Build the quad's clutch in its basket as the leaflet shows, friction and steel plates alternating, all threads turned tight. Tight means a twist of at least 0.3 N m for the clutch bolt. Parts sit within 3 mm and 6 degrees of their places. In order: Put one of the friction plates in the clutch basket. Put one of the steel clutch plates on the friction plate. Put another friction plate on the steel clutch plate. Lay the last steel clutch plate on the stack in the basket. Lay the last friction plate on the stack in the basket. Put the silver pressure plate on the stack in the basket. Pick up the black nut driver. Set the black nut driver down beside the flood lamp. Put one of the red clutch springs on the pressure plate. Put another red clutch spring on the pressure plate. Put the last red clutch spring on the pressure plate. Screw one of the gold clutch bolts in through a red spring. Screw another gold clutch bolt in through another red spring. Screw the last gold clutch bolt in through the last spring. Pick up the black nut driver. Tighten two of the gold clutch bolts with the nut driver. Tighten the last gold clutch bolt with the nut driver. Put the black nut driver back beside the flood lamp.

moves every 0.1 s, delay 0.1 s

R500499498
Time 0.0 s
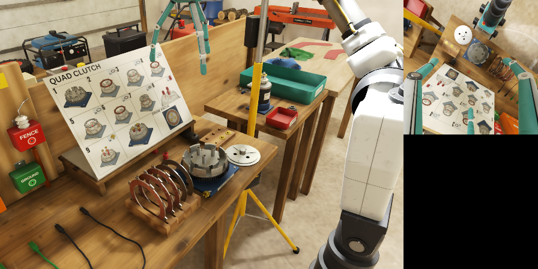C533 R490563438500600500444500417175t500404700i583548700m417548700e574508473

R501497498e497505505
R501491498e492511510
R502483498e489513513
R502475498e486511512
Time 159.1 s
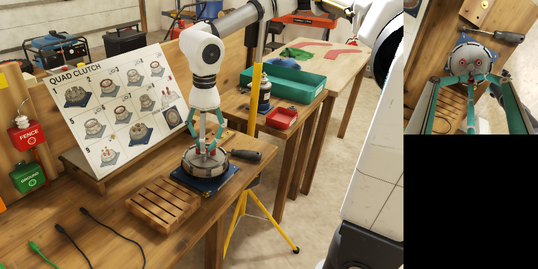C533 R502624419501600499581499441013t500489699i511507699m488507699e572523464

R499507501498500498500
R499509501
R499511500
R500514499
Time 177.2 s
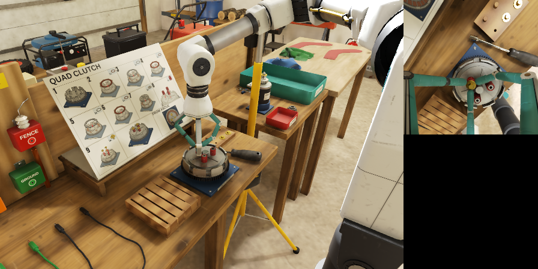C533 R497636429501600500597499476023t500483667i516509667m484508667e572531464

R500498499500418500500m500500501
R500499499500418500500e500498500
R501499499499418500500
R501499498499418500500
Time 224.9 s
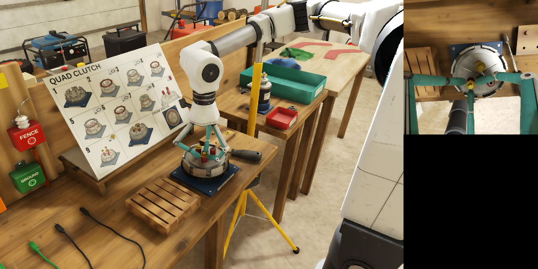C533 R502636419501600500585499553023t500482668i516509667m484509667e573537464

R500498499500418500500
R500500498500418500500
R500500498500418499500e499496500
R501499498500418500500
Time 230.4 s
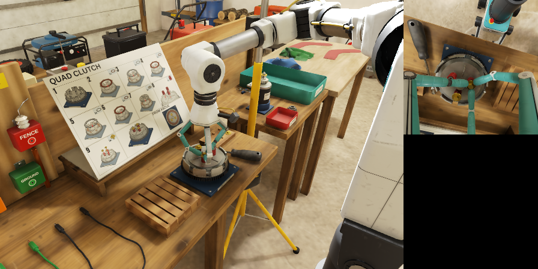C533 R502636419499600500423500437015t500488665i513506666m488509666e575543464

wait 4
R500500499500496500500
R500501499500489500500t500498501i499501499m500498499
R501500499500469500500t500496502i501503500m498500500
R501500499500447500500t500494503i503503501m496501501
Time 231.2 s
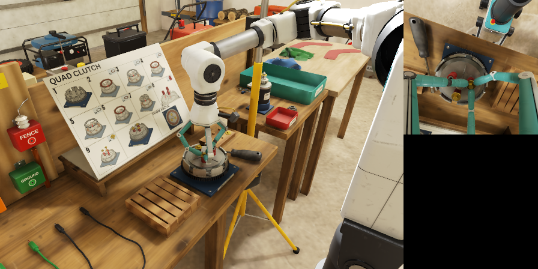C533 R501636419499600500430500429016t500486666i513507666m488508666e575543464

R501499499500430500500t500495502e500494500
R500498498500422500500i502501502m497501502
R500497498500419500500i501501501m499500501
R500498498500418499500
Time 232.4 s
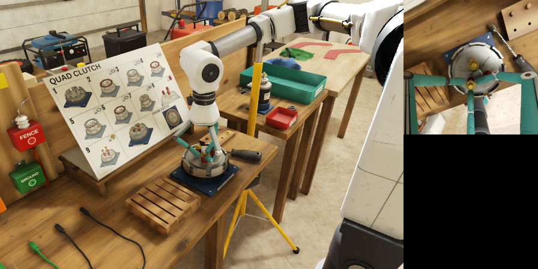C533 R501636419501600500598499522024t500482668i516510668m484509668e573538464

R501499498500418500500e499493500
R501499498500418500500
R500499498500418500500
R499499498499418500500i502497500
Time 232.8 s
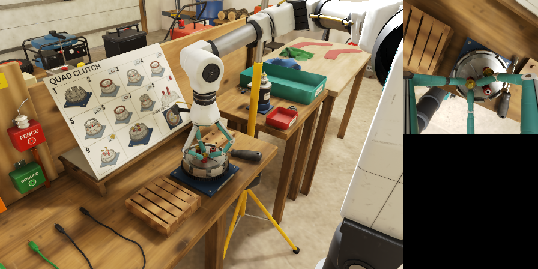C533 R502635419500600501545499589024t500482668i515510667m484509668e572536464

R499500499500418499500
R500499499500418500500e502494501
R501498498500418500500
R501499498500418500500
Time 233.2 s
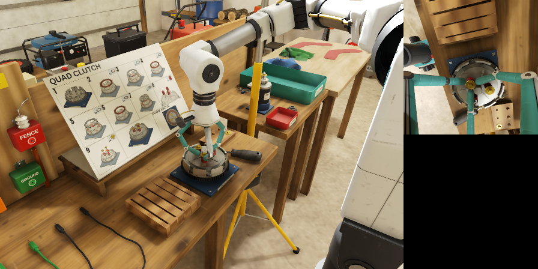C533 R502636419500600501458499591024t500482668i516509667m484509668e572534464

R500500498500418500500
R500501499500418500500
R500500499500418500500e501496500
R500499499500422499500t500503500i498499500m503499499
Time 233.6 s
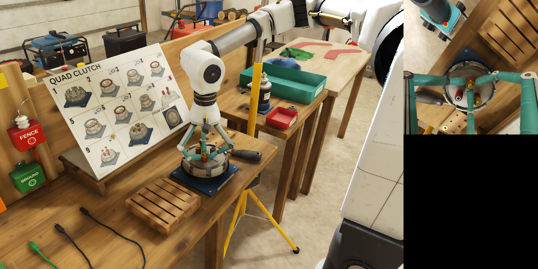C533 R502636419500600501403499525024t500482668i516509667m483507668e572534464

R500499498500443500500t500505500i496498500m506500500
R498501498500466499500
Rt500500499i499499500m501500500
Rt500503497i497498498m504498497
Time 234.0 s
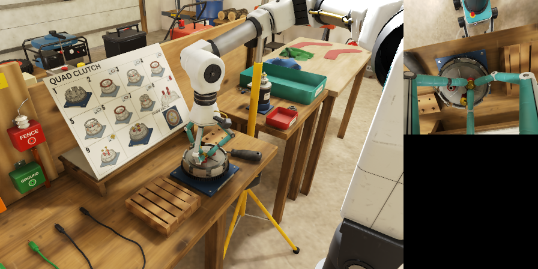C533 R502636419499600500403500477018t500485668i513508667m486507668e572533464

R501500499500499500500
R501500499500504500500
R501500499500524500500t500502500
R501500498500547500500t500501500
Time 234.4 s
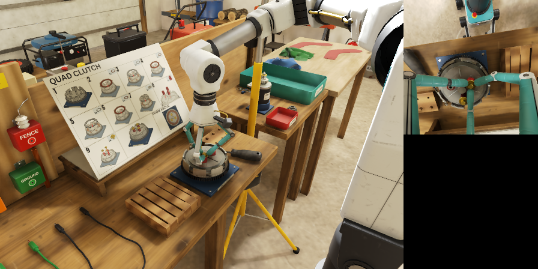C533 R502636419500600500402500479016t500487665i513507666m487507666e572533464

R501500498500565500500e504504501
R500500498500574500500
R501501499500577500500
R501501500500578500500e504504501
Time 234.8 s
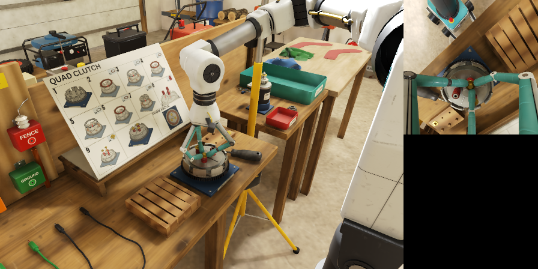C533 R501636419500600501408500540015t500487665i512507666m488510667e572533464

R501501500500578500500
R502501499500578500500
R502501499500578500500
R502501499500578500500e505505501
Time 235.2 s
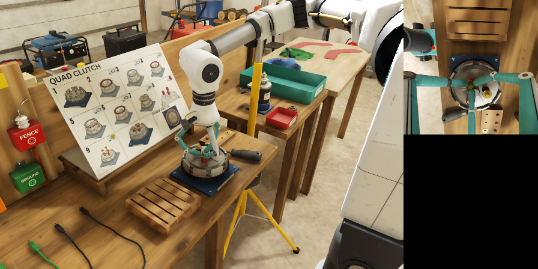C533 R501636419500600500468500595015t500487665i512507666m488510667e572535464

R502501499501579500500
R502501498501579500500
R501501498501578500500m501494498
R501501498500578500500e505505501
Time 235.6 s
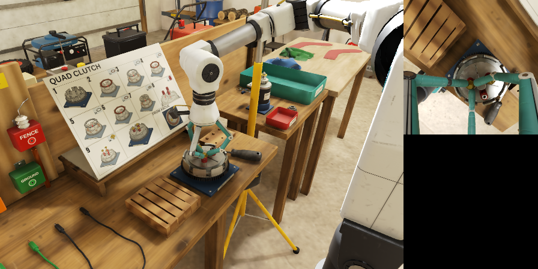C533 R501636419500600500549500587015t500487665i512506666m488510667e573536464

R501501498500578500500
R501501498500579500500i500502502
R501501498500578499500
R500501498500578499500e503507500
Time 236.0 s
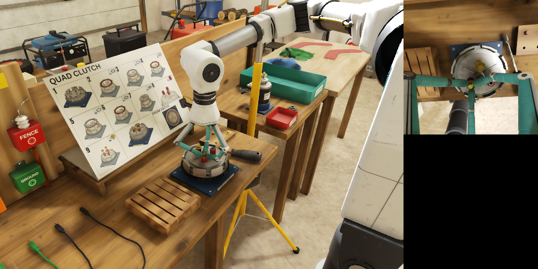C533 R502636419500600499599500512014t500487665i510506665m488509667e574538464

R500501499500578499500
R500501499500578500500
R500501499501579500500e505504501
R500501499501579500500
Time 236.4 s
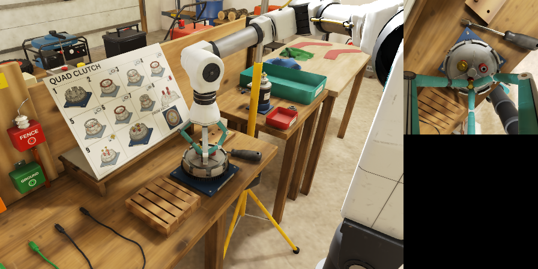C533 R502636419500600499582500443014t500487665i510506665m488509667e574540464

R500501499500578499500
R500501499500578500500
R500501499500578500500t500501500i502501502m502494497e506506501
R500501499500578500500
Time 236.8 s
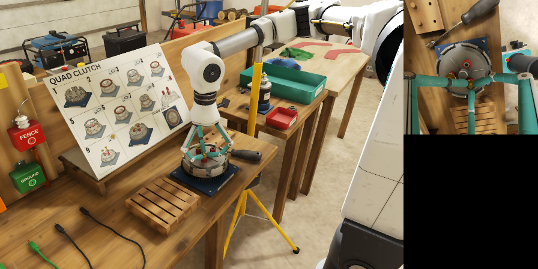C533 R502636419499600500502500400014t500487665i510506665m488509667e575542464

R500501499500578500500
R500501499500575500500e503505500
R501501499500555500500
R501501499500533500500
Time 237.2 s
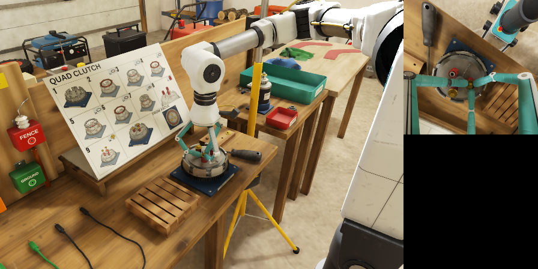C533 R501636419499600500436500423014t500487665i510506665m488509667e575543464

hold
hold
Rt500502500i503502503
hold
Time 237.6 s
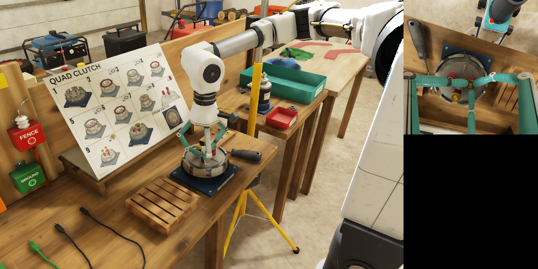C533 R501636419499600500423500437014t500487665i510506665m488509667e575543464

R500499499500500500500
hold
hold
hold
R500499499500500500500
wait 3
R501500499500497500500i502501501m502496497
R501501499500490501500t500501500i500500501m501499499
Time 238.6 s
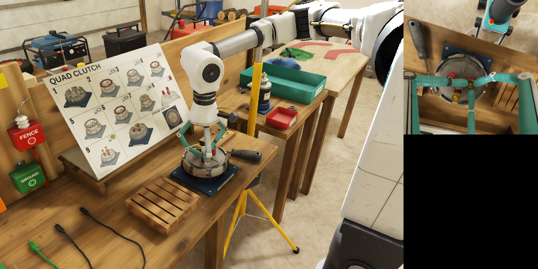C533 R501636419500600500423500436014t500487665i511506665m488509667e575543464

R501501499500470501500t500499500i501500500m499500500
R501500499500448501500t500498500i501501500m498501500
R501499499500431500500t500497500i503501500e501494501
R501499499500423500500m498501500
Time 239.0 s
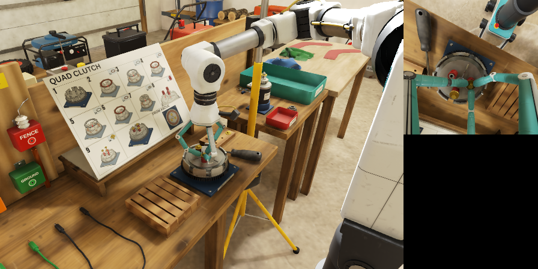C533 R502636419499600500441499419015t500487665i511507665m487509667e576543464

R500499499501420500500t500499500m499501500
R500500498500420500500
R500500498500419500500t500498501i501501501m499500500e498494500
R500499498500423500500t500500502i500500502m501497500
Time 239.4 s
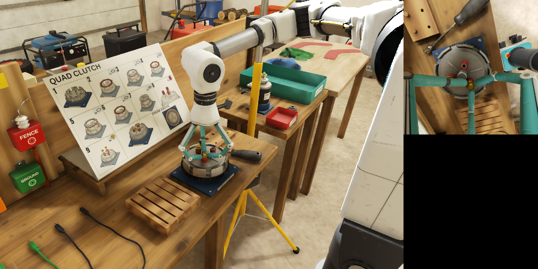C533 R502636419500600499521499402020t500485665i513508665m485510667e575541464

R500499499500444500500t500503502i498499502m503496500
R500499499500468500500m504497500
R500499499500487500500t500500499i499499499m502500499
R501500499t500502497i497497497m504499497
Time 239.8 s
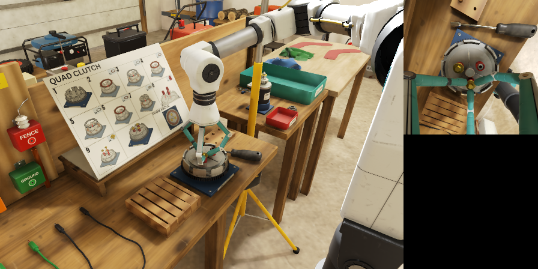C533 R502636419500600499578499437018t500485668i513508667m486507668e574540464

hold
R501500499500503500500t500503499i496497499m504498499
R500500499500520500500
R500500499500540500500m504498499
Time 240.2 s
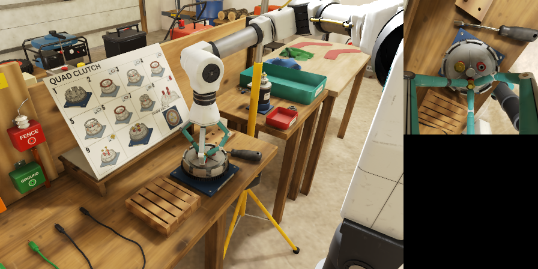C533 R502636419500600499579499439016t500487665i513507666m487507667e574540464

R500500499501556500500t500502500i495498498m504497498
R500501499501564500500i494499497m505495497e504503501
R500501499500567500500t500503499i493498497
R500501499500568500500
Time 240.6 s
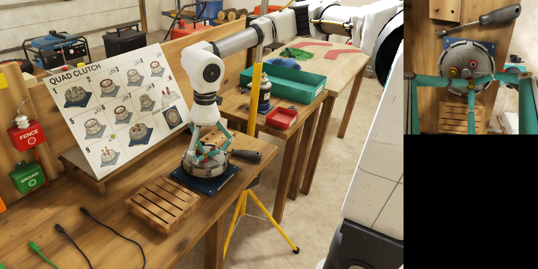C533 R502636419500600500535500406015t500487665i513506667m488509667e575541464

R501501499500568500500
R501501499500568500500e504505500
R501501499500569500500
R501501499500565500500i492500497m505494497
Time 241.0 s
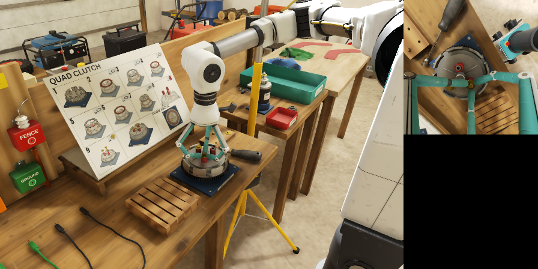C533 R501636419499600500463500407015t500487665i514506667m488509667e575542464

R501501499500548500500
R501501499500528500500
hold
hold
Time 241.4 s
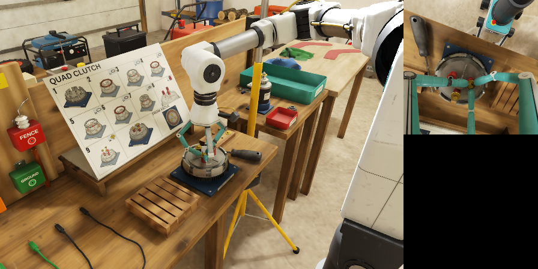C533 R501636419499600500424500435015t500488665i513507667m488508667e576543464

hold
hold
R500499499500500500500
hold
Rm505493497
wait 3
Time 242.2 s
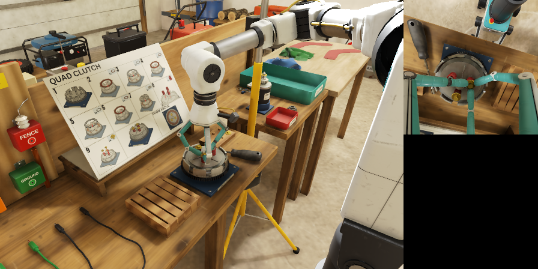C533 R501636419499600500423500437015t500487665i512507667m487507667e576544464

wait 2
Rt500502500i495498498m504496498
Rt500501500i499499500m501499500
Rt500499500i501500500m499500500
Rt500498500i501501500m499501500
Rt500497500i502501500m498501500
Rt500497500i502502500m497502500
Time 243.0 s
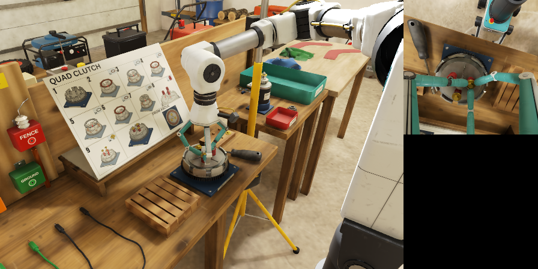C533 R501636419499600500422500437018t500486666i514508667m486508667e576544464

Ri503502500
Rt500497501m498501500
R500496498
R501488499t500498501
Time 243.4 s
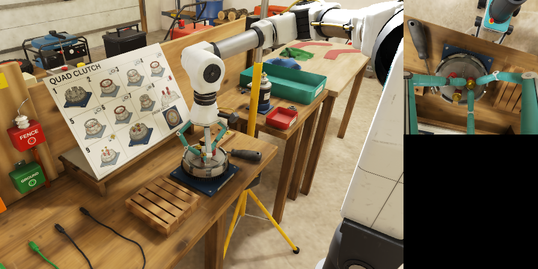C533 R501636419499600500422500437025t500482666i517510667m483509667e576544464

R501478500500498500500
R503469504500492500500t500499501
R505464510500484499500
R509466521501474499500
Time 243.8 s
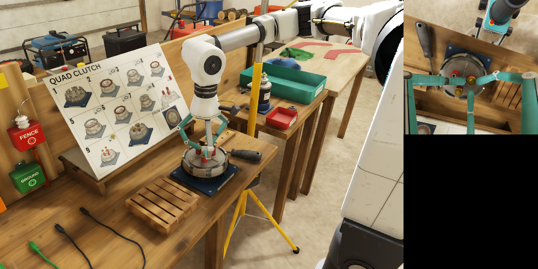C533 R502628420499600500427499432026t500480667i517510667m483510667e578540465

R513472530501466498500t500501500i500499500m501500500
R516480539501459499500
R518488543501454498500
R518496545501451498500e534491503
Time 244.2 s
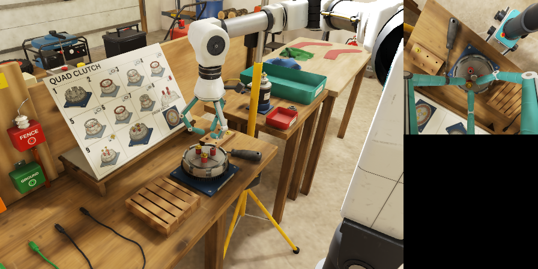C533 R506621430500600501454501411025t500481667i517509667m484510667e584537466

R517501543501450498500m499500500
R517505541501450498500
R516508540501450498500
R516511539501450497500
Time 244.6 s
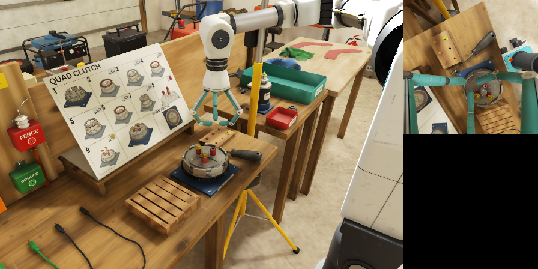C533 R511622444501600502506502400025t500481667i517509667m483510667e593535467

R516513539501450497500
R516515538501449497500
R516518538500449497500
R516522537500449497500
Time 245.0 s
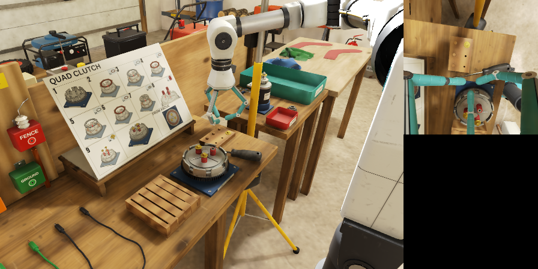C533 R517627458503600504563501422025t500481667i517509667m483510667e601536467

R516525537500450496500e511503499
R515529536500453496500
R514531533500457497500
R513534528500464497500
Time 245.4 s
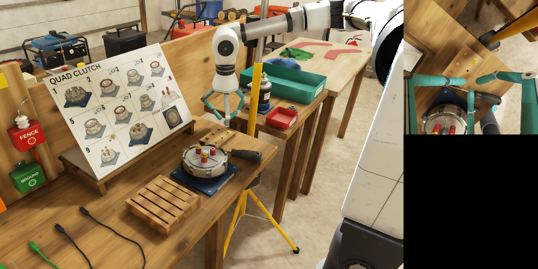C533 R521634469505600505591498459025t500481667i517509667m483510667e603537466

R511534522500471498500
R508530515500480499500
R505524509500487499500
R502514504501493500500
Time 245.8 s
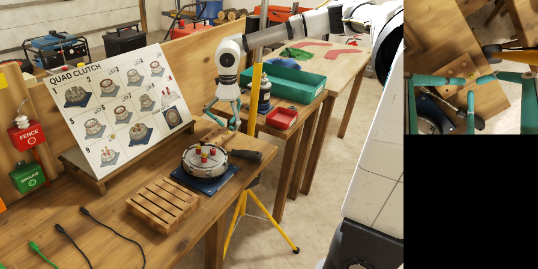C533 R524646477506600506599495490025t500481667i517509667m483510667e603541466

hold
hold
hold
R501499499
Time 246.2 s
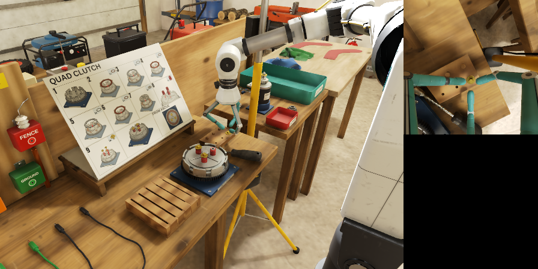C533 R524648477505600507600495493025t500481667i517509667m483510667e603541466

R501504499
R501509500
R500513500
R500513500
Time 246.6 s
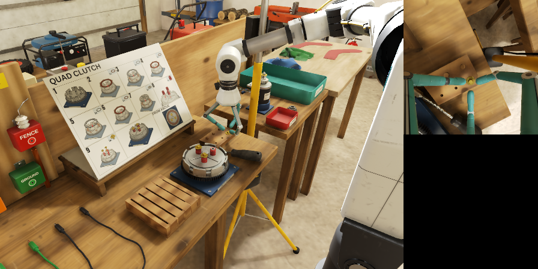C533 R525650478505600507600495493025t500481667i517509667m483510667e603542466

R500512500
R501511500
R501507499
hold
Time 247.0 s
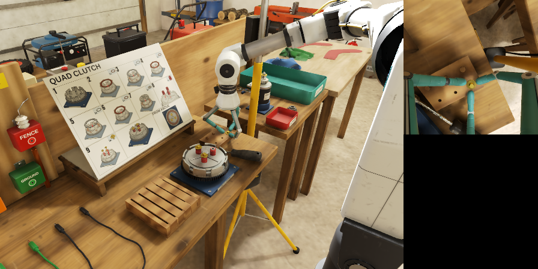C533 R524653478505600507600496493024t500483666i517509667m484510667e601543466

Rt500503502i496498501m504498501
Rm503498501
Ri496498500m503498501
Rt500502502i499500499m499500501
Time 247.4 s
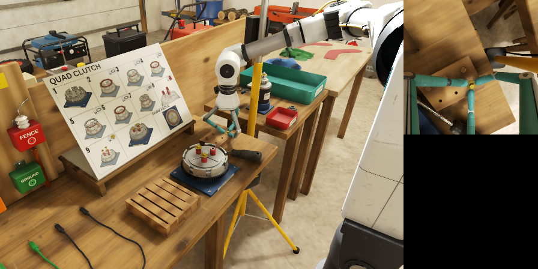C533 R524653478505600507600496493017t500487666i514508668m486508667e601544466

Rt500503502
hold
Rt500502502
Rt500503502
hold
Rt500499501i497498499m502498500
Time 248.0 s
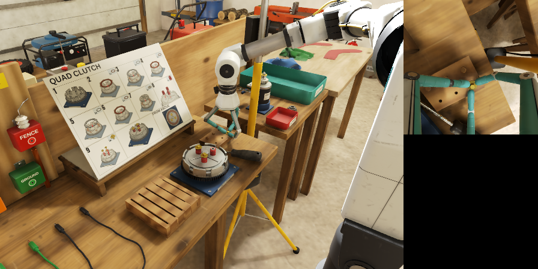C533 R524653478505600507600496493015t500491665i514509668m486508666e601544466

Rt500502499i493495496m506496497
Rt500505497i489493494m510494495
Rt500506497
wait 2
R503494499
R503483498500498499500
R502473497499492499500
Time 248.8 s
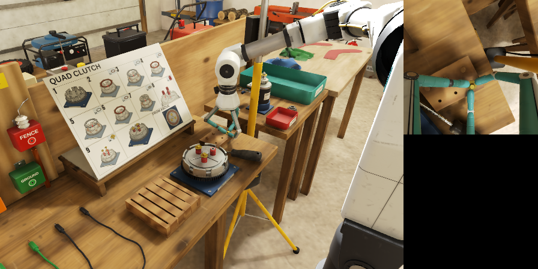C533 R524653478505600507600495493015t500490666i514507668m486507667e602543466

R500466493499484499500
R498465489498474499500e506485501
R495466483498465499500
R493467478497456498500
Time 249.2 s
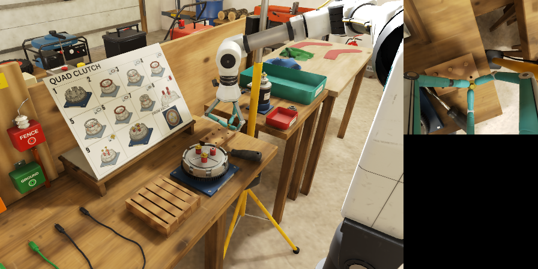C533 R524644476505600506599494511015t500490666i514508668m486508667e604540466

R492468473496448498500i488495493
R491471470496443497500
R490474469496440498500
R490477469496438498500
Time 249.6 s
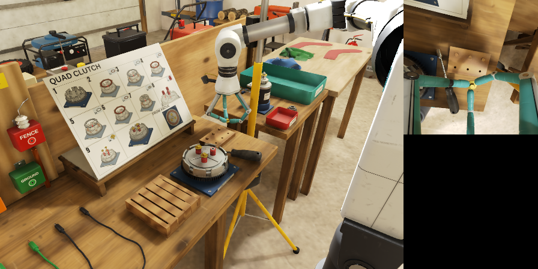C533 R521633467504600505573494568015t500491666i514508668m486508667e604536466

R491480469496438498500
R491482468497438499500e494495500
R490484468497438499500e494492501
R490486467497438499500
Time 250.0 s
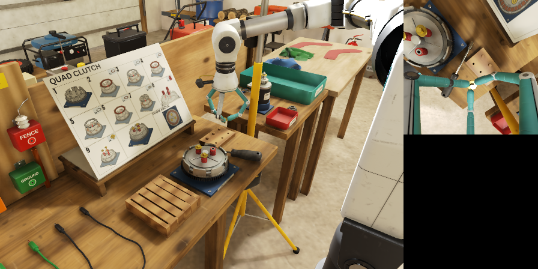C533 R518628458502600504514496599015t500491666i514508668m486508667e602534467

R490488466497438499500
R490489466497438500500
R489490465497438500500
R489492462497438501500
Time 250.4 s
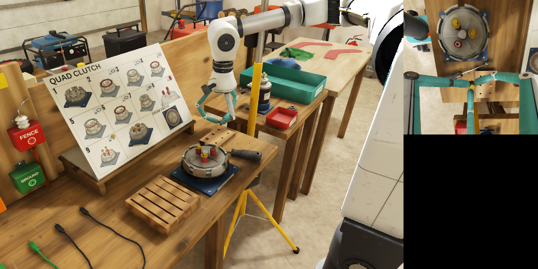C533 R515624447501600502448499586015t500491666i514508668m486508667e598533467

R489496461498439501500m511496494e484499500
R488500461498442501500
R488504463498447501500
R491511467498455501500
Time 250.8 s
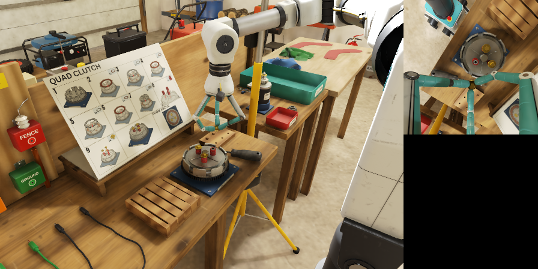C533 R511624435499600500407499537015t500491666i514508668m486508667e592533467

R493516473499463501500
R495519480499474501500
R497519487500483501500
R498514492500491501500
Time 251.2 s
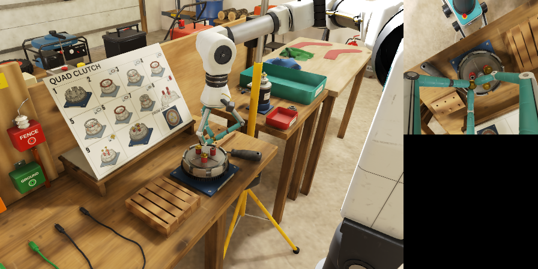C533 R509630428499600498400499504015t500491666i514508668m486508667e587536467

R499507496
hold
hold
hold
R501499499
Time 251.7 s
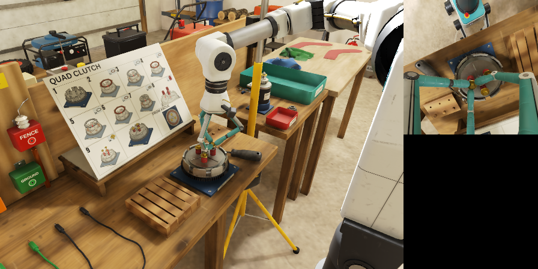C533 R508632428498600498400498500015t500491666i514508668m486508667e587537467

R502499499499500501500
R503500499
R502502499
R501503499499500501500
R500505499
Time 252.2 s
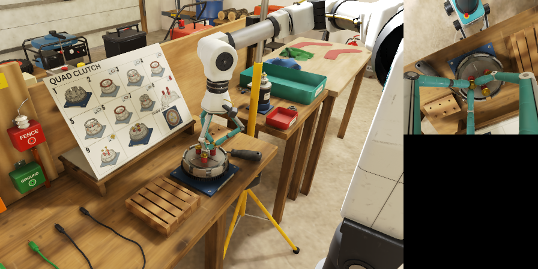C533 R509632428497600497400497500015t500491666i514508668m486508667e588537467

R500504499
hold
hold
hold
